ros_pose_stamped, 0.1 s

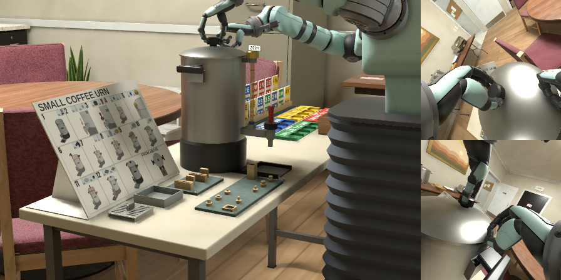R 557 -87 339, 21 58 -79, 79 38 49, 0, tips 14 35 89, 16 42 91, 5 38 53. L 545 -3 378, 0 0 -100, -73 -69 0, 29, tips 13 -18 104, 20 -61 105, 5 -60 105. Base. Camera -330 1700 548, 45 -86 -24, -89 -46 0
right_pose: {position: {x: 0.5570, y: -0.0874, z: 0.3385}, orientation: {x: -0.455, y: -0.829, z: -0.321, w: 0.049}}
right_gripper: {position: 0.0000}
right_thumb: {thumb_x: 0.0135, thumb_y: 0.0346, thumb_z: 0.0891}
right_index: {index_x: 0.0163, index_y: 0.0420, index_z: 0.0908}
right_middle: {middle_x: 0.0055, middle_y: 0.0377, middle_z: 0.0530}
left_pose: {position: {x: 0.5451, y: -0.0025, z: 0.3777}, orientation: {x: -0.918, y: 0.395, z: -0.002, w: 0.001}}
left_gripper: {position: 0.0294}
left_thumb: {thumb_x: 0.0127, thumb_y: -0.0184, thumb_z: 0.1042}
left_index: {index_x: 0.0201, index_y: -0.0606, index_z: 0.1055}
left_middle: {middle_x: 0.0050, middle_y: -0.0601, middle_z: 0.1053}
base: {forward: 0.0000, left: 0.0000, turn_left: 0.000}

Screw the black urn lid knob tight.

right_pose: {position: {x: 0.5579, y: -0.0853, z: 0.3356}, orientation: {x: -0.455, y: -0.829, z: -0.320, w: 0.048}}
right_thumb: {thumb_x: 0.0160, thumb_y: 0.0439, thumb_z: 0.0844}
right_index: {index_x: 0.0184, index_y: 0.0325, index_z: 0.0844}
right_middle: {middle_x: 0.0054, middle_y: 0.0377, middle_z: 0.0528}
left_pose: {position: {x: 0.5453, y: -0.0022, z: 0.3771}, orientation: {x: -0.908, y: 0.420, z: -0.001, w: 0.001}}
left_gripper: {position: 0.0144}
left_thumb: {thumb_x: 0.0135, thumb_y: -0.0325, thumb_z: 0.1009}
left_index: {index_x: 0.0191, index_y: -0.0517, index_z: 0.1034}
left_middle: {middle_x: 0.0050, middle_y: -0.0512, middle_z: 0.1023}
base: {forward: 0.0000, left: 0.0001, turn_left: 0.001}
